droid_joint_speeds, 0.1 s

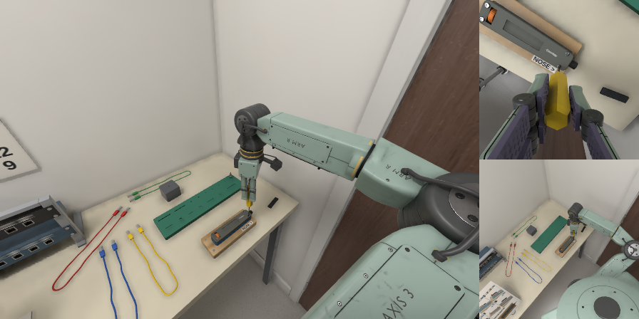R joints 85 113 -79 111 -65 91 153, 620 -180 157, 0 0 -100, 83 -56 0, 20. Torso joints 618. Base. Camera 240 -26 566, 79 -25 -57, -30 -95 0

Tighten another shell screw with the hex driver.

[0.00, 0.00, 0.01, 0.01, 0.00, 0.00, 0.01, 1.00, 0.000, 0.000, 0.000, 0.00]
